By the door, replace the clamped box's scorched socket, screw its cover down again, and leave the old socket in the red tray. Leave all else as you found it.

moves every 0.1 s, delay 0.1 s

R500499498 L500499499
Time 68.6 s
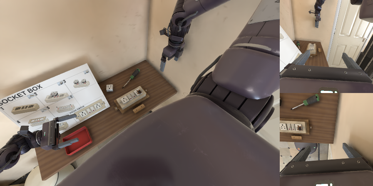C559 R543625372500600500574500567110e574504323 L430637289593507535535492407110e385572203 E457558

R500496498 L500497499
R500489499e498492502 L500490498e500492501
R501481499e498483502 L500481498e500483501
R501476498e499479501 L500476498e500479501
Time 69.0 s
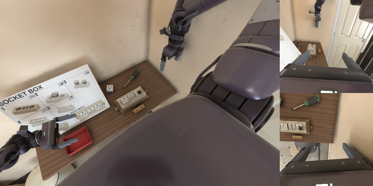C559 R542624372500600500574500567110e574505322 L430637289593507535535492407110e385573203 E457558

R501476498e499480501 L501477498e500480501
R500479499e498481503 L500480498e501482502
R500486499e497485505 L500487499e502486504
hold
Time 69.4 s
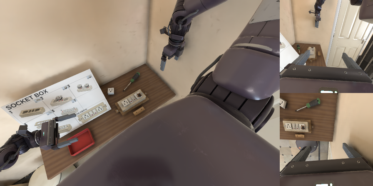C558 R543624372500600500574500567110e573504322 L429636289593507535536492407110e385572203 E457558

hold
R500500498
hold
L500498498
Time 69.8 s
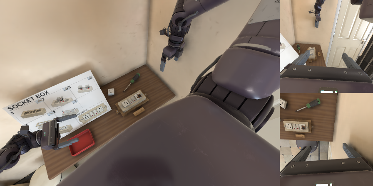C559 R543625372500600499574500567110e573504323 L430638289593507535535492407110e385572203 E457558

R500497497 L500499499499499501462
R497494495 L501501503497497502500
R494489491499500501500 L502503508494494504460
R490482486498499502500 L504506513489491508500
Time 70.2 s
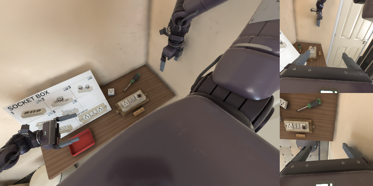C559 R542623370500600499574501567110e574503322 L430638291592510538539490408107e385571203 E457558

R487477482498499503500 L505509517485487511460
R483472478497499503500 L505510522482483512460
R481470475496499504500e510494486 L505512524480480513473
R481469475496500504500e513498486 L504512524480479513500
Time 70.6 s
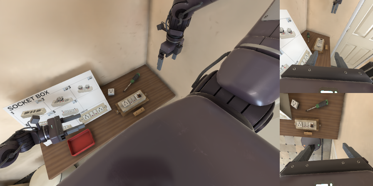C558 R535613363495600495573506568110e576499316 L432642300579535551560477423050e383566202 E457558

R481469476496500504500e512499487 L504512525481477513500
R481469477496499503500e513503490 L503511525483476513500
R481469476497499503500e511503491 L503511524484475513500
R481470476497499504500e507499490 L502511524486474513500
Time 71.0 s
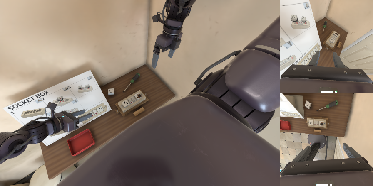C558 R526599353490599490572514568110e582498309 L434648311550563559586474456044e383563206 E457558

R481469476496499504500 L502510523487474513500
R481469475496499504500 L502510522488473512500
R482471476496499504500e507506498 L502508521491473512500
R484474479497499503500e507509502 L502507518493476511500
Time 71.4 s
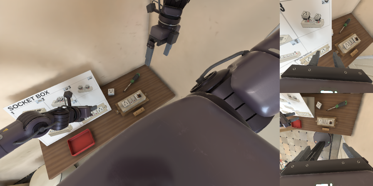C558 R519588344485598486570521568110e586498303 L435652320517579558598484493044e387564221 E457558

R487478483497499503500 L501505515494480509500
R491485487 L500503509496486507500
R494491491499500501500 L500501504498492504500
R497495494 L500500500499496502500
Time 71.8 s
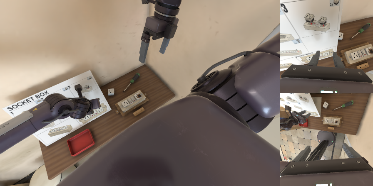C559 R513578337481597482568526568110e588500302 L436655327488585552597499524044e395568237 E457558

hold
hold
hold
hold
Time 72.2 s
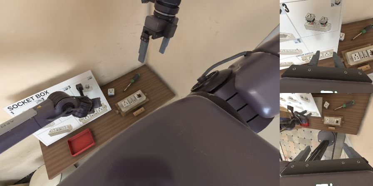C558 R512577336481596482568526568110e589500302 L436655328486585551596500526044e397568239 E457558

hold
R500499497 L500499498
L500499497
hold
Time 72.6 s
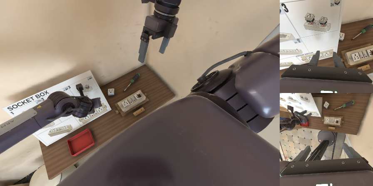C559 R512578336481596482568527568110e589500302 L436655327486585551597500526044e397568239 E457558

hold
hold
B500500498
B501502492
B503506482
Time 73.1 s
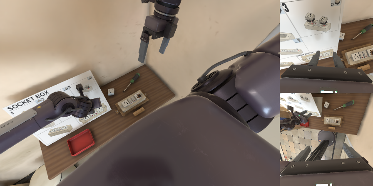C559 R512578336481596482568527568110e589500302 L436655327486585551597500526044e397568239 E457558

B504509471
B505511461
B507514452
B508517443
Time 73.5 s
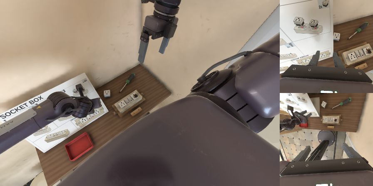C559 R512578336481596482568527568110e589500302 L436655327486585551597500526044e397568238 E457558

L500499499 B509518436
B510519431
B511521427
B511522423
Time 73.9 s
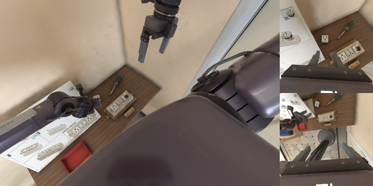C558 R512577336481596482568527568110e589500302 L436655327486585551597500526044e397568239 E457558

B512522421
B512522422
B511522424
B510521427
